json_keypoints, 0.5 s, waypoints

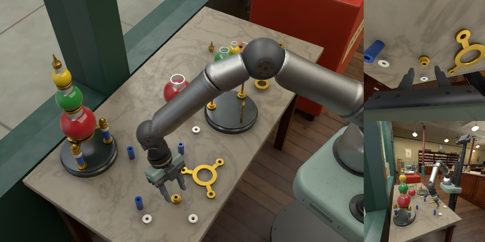R 357 463 49, -41 0 -91, 0 -100 0, 50. Base. Camera -106 814 1085, 49 -41 -77, -67 -74 -3
{"arm": {"points": [406.1, 462.8, 158.9, 357.4, 497.8, 49.3, 357.3, 428.3, 49.2]}, "base": [0.0, 0.0, 0.000]}

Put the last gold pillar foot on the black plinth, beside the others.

{"arm": {"points": [406.5, 461.8, 126.3, 358.0, 497.0, 16.7, 357.9, 427.4, 16.5]}, "base": [0.1, -0.1, 0.000]}
